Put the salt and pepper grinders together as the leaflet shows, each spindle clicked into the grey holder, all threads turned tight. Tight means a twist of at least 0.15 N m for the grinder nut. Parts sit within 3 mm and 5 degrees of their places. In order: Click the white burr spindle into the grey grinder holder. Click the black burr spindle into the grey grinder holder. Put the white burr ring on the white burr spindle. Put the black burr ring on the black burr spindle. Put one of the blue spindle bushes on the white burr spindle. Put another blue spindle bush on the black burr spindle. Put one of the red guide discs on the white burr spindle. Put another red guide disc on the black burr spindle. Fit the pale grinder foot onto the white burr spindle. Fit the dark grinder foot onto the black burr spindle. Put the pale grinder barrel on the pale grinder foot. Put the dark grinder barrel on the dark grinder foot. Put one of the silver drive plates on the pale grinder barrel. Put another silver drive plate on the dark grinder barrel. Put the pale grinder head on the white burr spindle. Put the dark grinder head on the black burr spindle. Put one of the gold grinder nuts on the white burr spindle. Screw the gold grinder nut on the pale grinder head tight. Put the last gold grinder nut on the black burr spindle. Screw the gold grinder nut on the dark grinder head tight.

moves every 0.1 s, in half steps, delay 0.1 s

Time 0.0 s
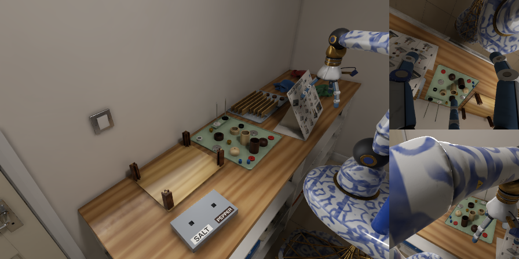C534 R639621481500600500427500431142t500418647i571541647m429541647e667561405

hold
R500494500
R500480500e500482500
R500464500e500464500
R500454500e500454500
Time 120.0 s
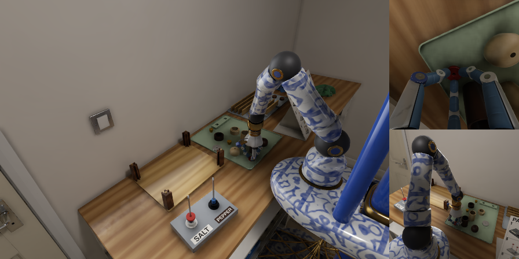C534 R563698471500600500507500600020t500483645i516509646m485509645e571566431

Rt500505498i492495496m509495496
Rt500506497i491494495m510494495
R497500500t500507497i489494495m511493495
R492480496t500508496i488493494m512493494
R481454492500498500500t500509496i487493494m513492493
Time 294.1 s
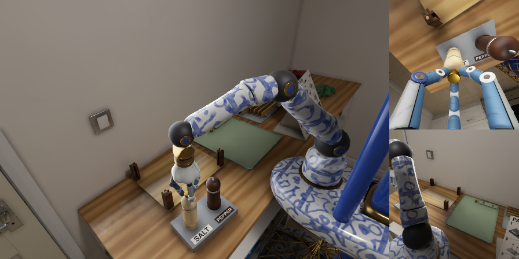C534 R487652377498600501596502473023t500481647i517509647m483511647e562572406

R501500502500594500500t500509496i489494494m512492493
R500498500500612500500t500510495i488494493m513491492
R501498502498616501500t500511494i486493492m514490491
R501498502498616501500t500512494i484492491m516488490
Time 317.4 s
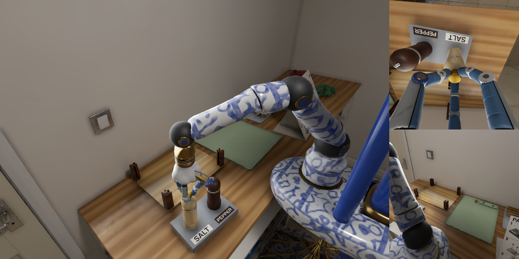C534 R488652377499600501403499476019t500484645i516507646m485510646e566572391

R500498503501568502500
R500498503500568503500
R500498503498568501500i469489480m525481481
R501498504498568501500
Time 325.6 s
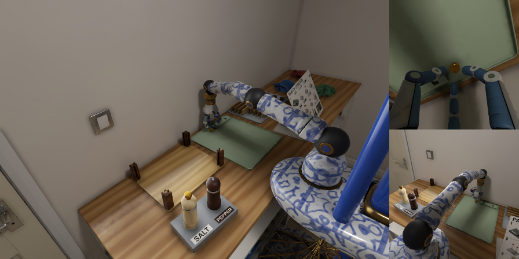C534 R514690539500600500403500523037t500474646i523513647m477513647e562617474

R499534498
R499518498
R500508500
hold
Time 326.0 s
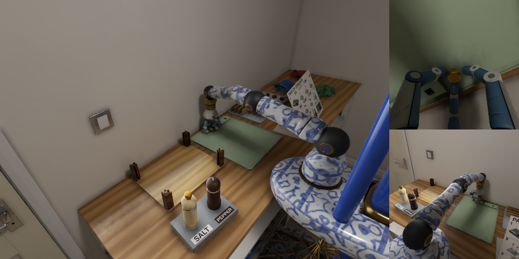C534 R514697539500600500403500523037t500474646i523513647m477513647e562620475

hold
hold
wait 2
R500496500t500504500i496497500m505497500
hold
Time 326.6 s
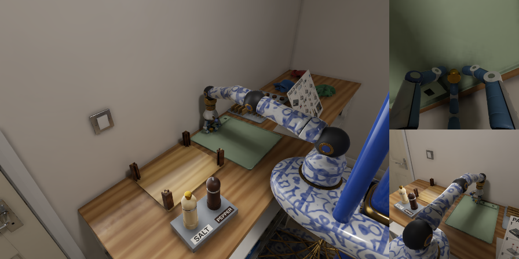C534 R514697539499600500403499523036t500475646i522513647m477513647e562620475

Rt500504500i496497500
Rt500504500i496497500m505497500
Rt500504500i496498500m504498500
Rt500505500i496498500
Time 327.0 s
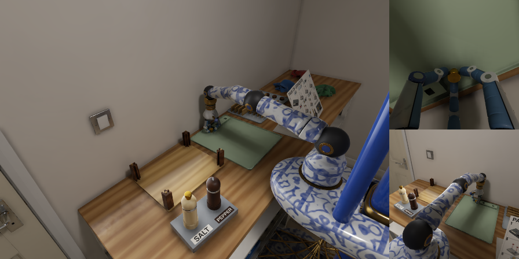C534 R514697539499600500403499523026t500479646i518510647m483510647e562620475

Rt500503499i495497498m504498498
Rt500505497i492494495m508495495
Rt500507495i489492493m511493493
Rt500509495i488492492m512493493
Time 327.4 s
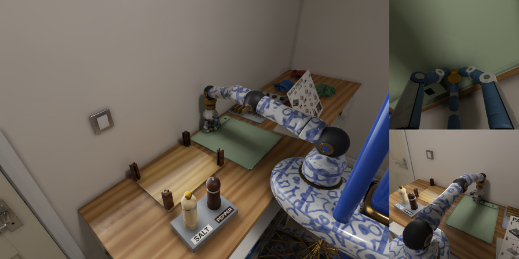C534 R514697539500600500403499523022t500480646i517510646m485508646e562620475

Rt500510496i488493494m511495495
hold
Rm510495495
R500494497i489492494
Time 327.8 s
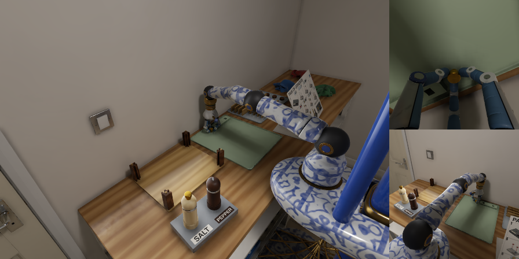C534 R514697539500600500403499523021t500481646i516510646m486508646e562620475

R500474487500498500500
R500454473500494500500
R497446442500488500500i487491493m511494494e485406446
R497450415500484500500
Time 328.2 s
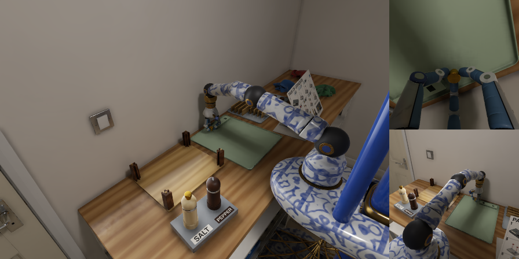C534 R514691535499600500402499520021t500481646i517510646m486508646e561613472

R498452400502482499500t500511495i486490492m513493493
R498452397499480498500t500513494i484489491m514492492
R498452397499480498500i483489490m515492492
R496452398499480498500
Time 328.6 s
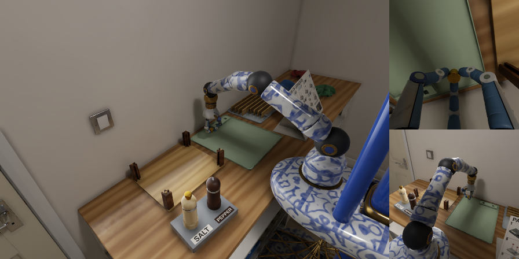C534 R513681514499600501400499507021t500481646i516509646m486508645e560591457

R495452396499480498500t500514493
R495454396499480498500
R496454398499480498500
R496452398499480498500
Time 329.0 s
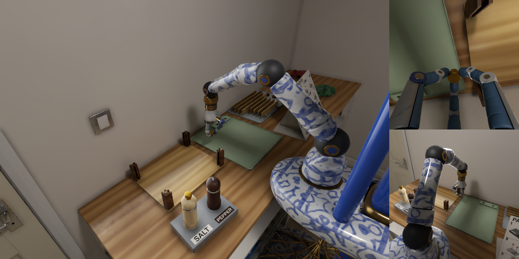C534 R513671490499600501400499490020t500481646i516509646m486508645e566573439

R494452398499482498500
R494454398499482498500
R495454396499480498500
R496454398499480498500
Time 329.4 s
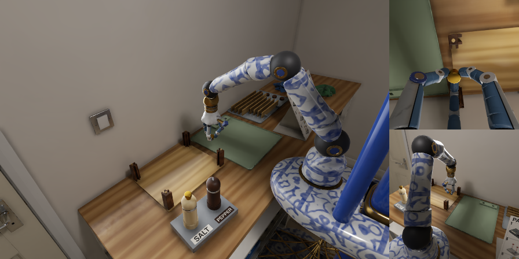C534 R512661468499600501403499477020t500481646i516509646m486508645e573564428

R495456396499480498500t500512494i485489491m512492493
R496460394499480498500t500513494i483488490m514491492
R496466394500480500500
R497468392498480501500
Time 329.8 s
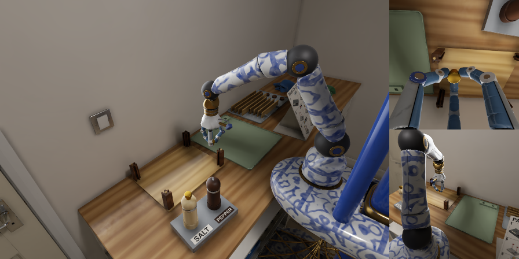C534 R512653446499600501407500463020t500481646i516509646m486508645e581558420

R496472391497480500500t500511495i486489492m511493494
R496478391499480498500t500509496i489491494m508495496
R495484389499480498500
R495488389499480498500
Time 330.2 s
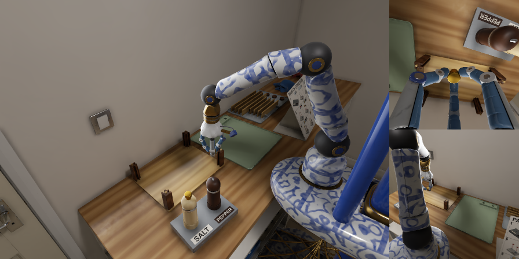C534 R511648423499600501414500450021t500480646i517509646m486508645e585556414

R496492391500480500500
R496498394498482501500e501502467
R498502407498484501500
R498502427499486498500
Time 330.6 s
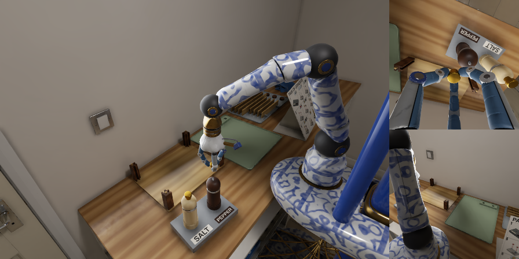C534 R510648401499600501421500439021t500480646i517509646m486508646e586556407

R499500461
R500500487
R502500499498500501500
hold
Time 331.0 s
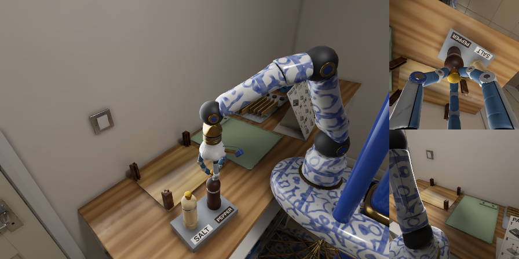C534 R510648396500600500423500436021t500480646i517509646m486508646e585556406

hold
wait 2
R498502501
R497504502
R498508501
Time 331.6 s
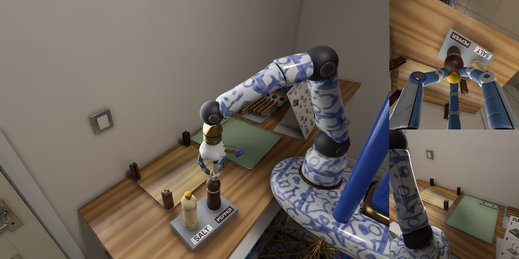C534 R510648396499600500423500436021t500480646i517509646m486508646e585556406

R501508502
R501508502
R500508500
R500510500
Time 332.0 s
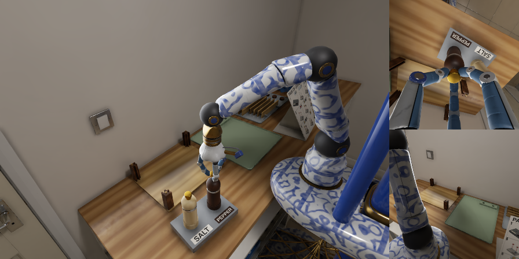C534 R510650397499600500423500436021t500480646i517509646m486508646e584557406

R500510500
R500508500
R500508500
R500506500t500510495i489490493m507495496
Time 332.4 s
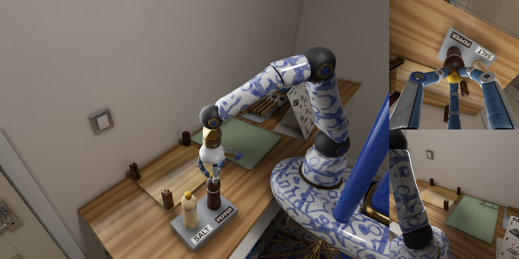C534 R510652397499600500423500436021t500480646i517509646m486508646e583557406

hold
Rt500511495i488490493m508494496
Rt500510495
R501502502
R501502502500524500500t500513494i485489491m512492494
R501502502500564500500t500511495i487490492m510493495
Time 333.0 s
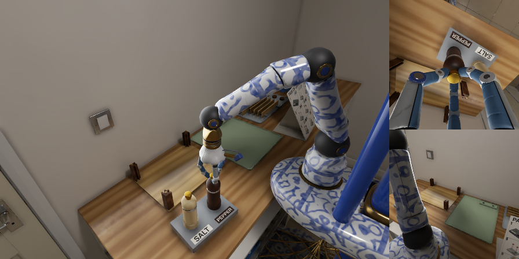C534 R510653397499600500420499440021t500481645i517509646m486508646e583557406

R500502500500596500500t500513495i485489491m511492494
R500502500500608500500t500514494i483488490m513491493
R500502500500610500500
R500502500500608500500
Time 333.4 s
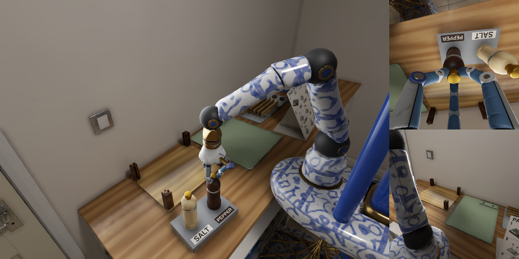C534 R510653397499600500400499499020t500481646i516508646m486508646e583557404

R500502500500608500500
R500502500500610503500
R499502498501610502500
R499502498500610500500
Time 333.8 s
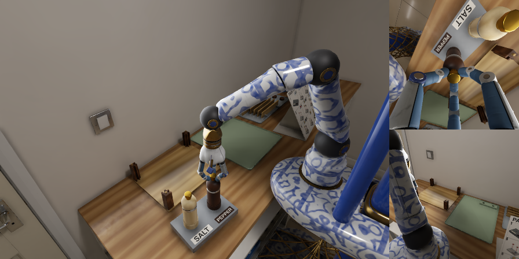C534 R510653397499600500435499576020t500481646i516508646m486508646e584558401

R499502498498608501500e502504476
R499502498500608503500
R497502500501608502500
R497502500501610502500
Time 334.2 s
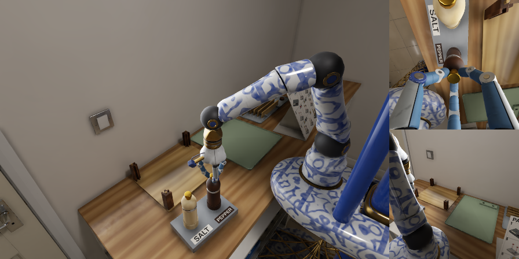C534 R510653397499600500497500600020t500481645i516508646m485508646e584558397

R497500500500610503500
R496500501500610503500i484488490m513490492
R496502501500610500500
R496502501500608500500
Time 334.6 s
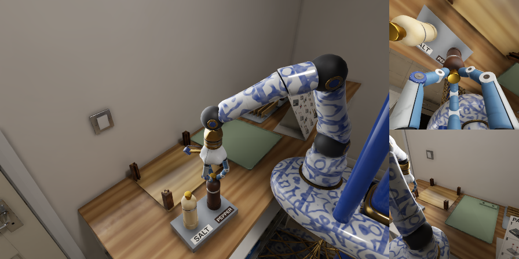C534 R510653396499600500568500573020t500481645i516509646m485508646e585559394

R496500501500584503500
R497500502501544502500
hold
hold
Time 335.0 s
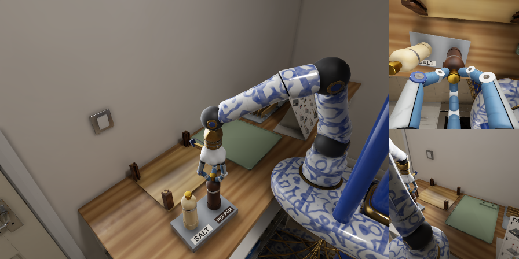C534 R510653396500600500594500533020t500481645i516509646m485508646e585560391

R498500501500500500500
hold
R498500501
hold
R500500500
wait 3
R498500501i485488491m513491493
R497500502500496500500t500507497i493494496m506495497
R497502502500490500500t500499500i500500501m500499500
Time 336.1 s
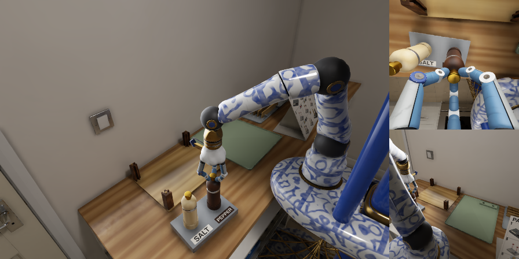C534 R510653396500600500594500534020t500481646i516509646m485508646e585560391

R497502502500484500500i501500500m499500500
R497502502500472500500t500498500i502500500m499501500
R497502502500440500500t500498500i502500499m499501499
R498500501500408500500t500497500i503501499m499501499
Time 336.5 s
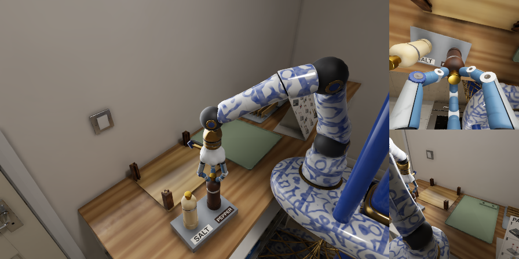C534 R510653396500600500583500556026t500479646i518510646m481510647e584559392

R500498500500392500500t500499500i502501500
R500498500500390500500
R500500500500390500500
R501500502500390500500
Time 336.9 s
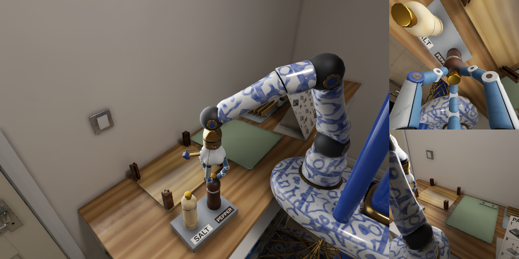C534 R510653396499600500519500598029t500478646i520511646m481510646e584558397

R500500500500390500500
R500498500502390499500m499501500
R500500500502390499500t500498500i501501500m498502500e497500510
R500500500499390498500t500498501m498502501
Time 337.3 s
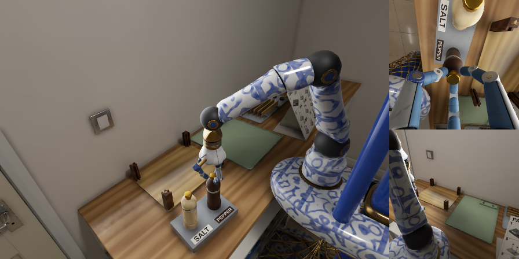C534 R510653397499600501452499588029t500478646i520511646m481510646e584558400

R502500499499388498500t500498501i502501501
R501498502500390500500
R501500502500390500500t500499500
R500500500502390499500i500501500
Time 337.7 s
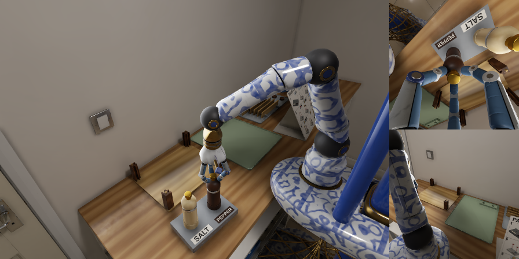C534 R510653397499600500404499526033t500476647i522512647m479512647e584557403

R500500500502390499500
R500498500500390500500
R500498500499390498500e498500507
R500500500499390498500
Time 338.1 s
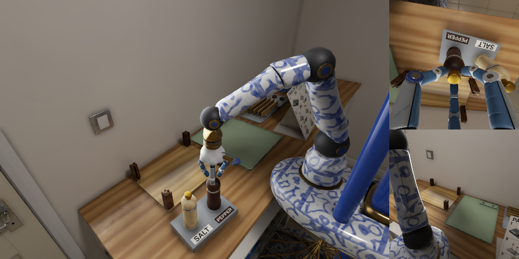C534 R510653397499600500414499449034t500475646i521513647m479512647e583557406

R500500497500390500500
R500500500500388500500
R500498500500388500500
R500500500500390500500
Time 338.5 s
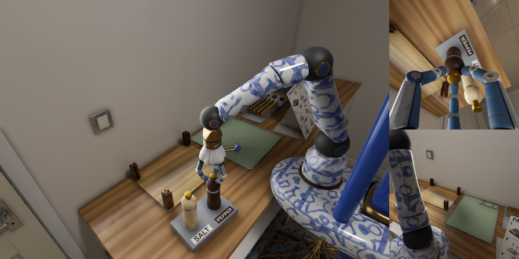C534 R510653396499600500487500401034t500475646i521513647m479512647e583557409

R501500502500390500500
R501500502500390500500
R500498500500390500500
R502498499500390500500e500500507
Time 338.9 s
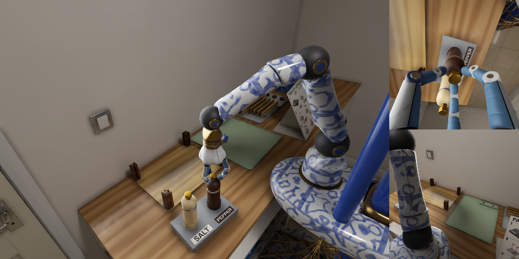C534 R510653397500600500561500421034t500475646i521513647m479512647e582557412

R502500499500390500500
R500500500500396500500
R498500501500432500500
hold
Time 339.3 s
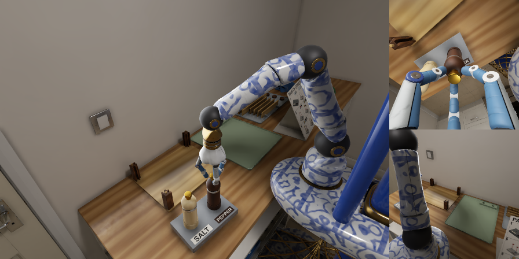C534 R510653397500600500597500477034t500475646i521513647m479512647e582558414

hold
hold
hold
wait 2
R501496502
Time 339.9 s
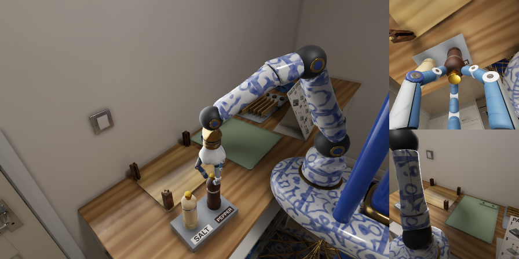C534 R510653396500600500598500478034t500475646i521513647m479512647e582558414

R502492503
hold
hold
hold
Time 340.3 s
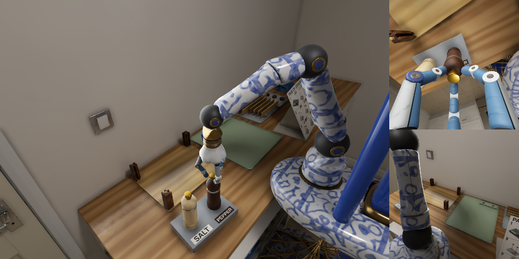C534 R510652397500600500598500478034t500475646i521513647m479512647e582557414

R500500500500502500500t500504500i496497500m505497500
R500500500500506500500
R500500500500510500500t500504500i496497500
R500498500500514500500t500504500i495497500m504498500
R500498500500518500500t500504500m500500499
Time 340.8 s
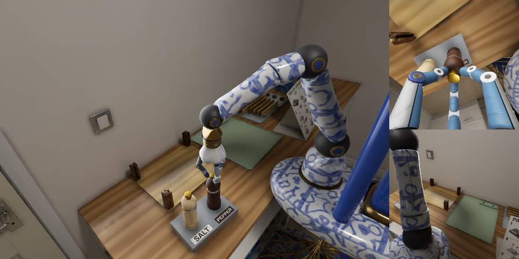C534 R510652397500600500596500473025t500479646i518510647m482510647e582557414

R500500500500528500500t500502499i497498498m504497498
R500500500500562500500t500505497i492496495m510494495
R500500500500594500500t500508495i487493492m515491492
R500500500501612502500t500509496i486494493m515490492
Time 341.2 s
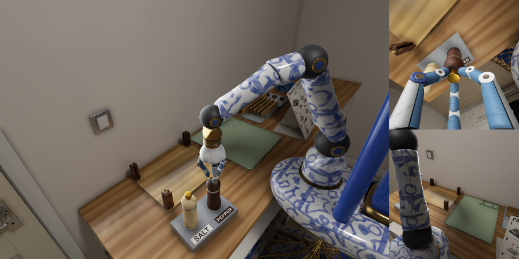C534 R510652397500600500587500451022t500481646i516508646m483510647e582557413

R500498500501616502500t500510495i485493492m515489491
R500498500500616500500t500511495i483492491m517488490
R498498501500616500500t500512494i482492490
R498498501500616500500
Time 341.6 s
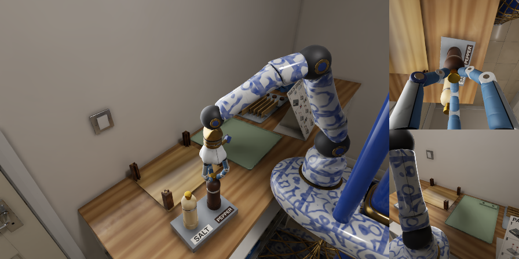C534 R510652397499600500513500401020t500482645i516508646m485510646e583557410

R498498501500616500500e503500480
R498498501500616500500
R498498501500616500500
R498498501500616500500
